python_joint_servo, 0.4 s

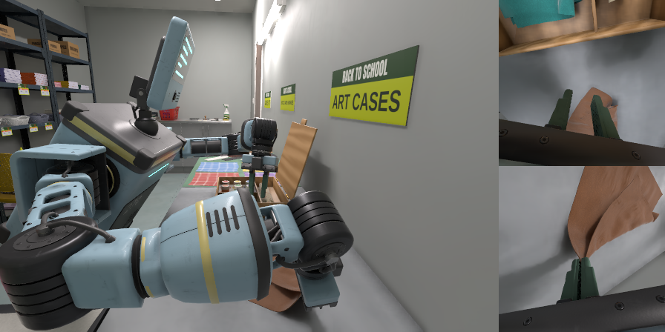R joints 123 62 -80 76 116 -84 6, 594 -381 70, 11 51 -85, -17 85 49, 2. L joints 125 18 -71 93 99 -96 -30, 499 1 117, -8 -25 -96, 96 -29 0, 29. Torso joints 273. Base. Camera 495 -791 398, -3 97 -23, 100 3 2
right.servo_j([2.153, 1.080, -1.401, 1.327, 2.018, -1.460, 0.107])
right.gripper.move(0.002)
left.servo_j([2.183, 0.309, -1.237, 1.618, 1.724, -1.674, -0.526])
left.gripper.move(0.029)
torso.move(0.273)
base.move(0.000, 0.000, 0.000)

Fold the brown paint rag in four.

right.servo_j([2.110, 1.055, -1.394, 1.259, 2.007, -1.419, 0.032])
right.gripper.move(0.000)
left.servo_j([2.196, 0.191, -1.293, 1.497, 1.672, -1.708, -0.646])
